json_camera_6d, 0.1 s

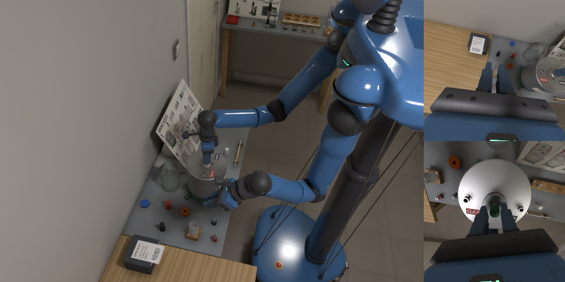R -23 70 1468, -2 69 73, -14 -72 68, 29. L -11 211 1163, -71 37 61, 21 -71 67, 15. Base. Camera 1355, 2 -68 -73
{"right": {"position": [-0.023, 0.070, 1.468], "rotation": [-0.990, 0.091, -0.107, -0.140, -0.722, 0.678], "gripper": 0.029}, "left": {"position": [-0.011, 0.211, 1.163], "rotation": [-0.675, -0.604, -0.423, 0.211, -0.709, 0.673], "gripper": 0.015}, "base": [0.000, 0.000, 0.000]}

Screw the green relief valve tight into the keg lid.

{"right": {"position": [-0.023, 0.070, 1.468], "rotation": [-0.990, 0.090, -0.107, -0.139, -0.721, 0.679], "gripper": 0.010}, "left": {"position": [-0.011, 0.211, 1.163], "rotation": [-0.675, -0.604, -0.423, 0.211, -0.709, 0.673], "gripper": 0.014}, "base": [0.000, 0.000, 0.000]}
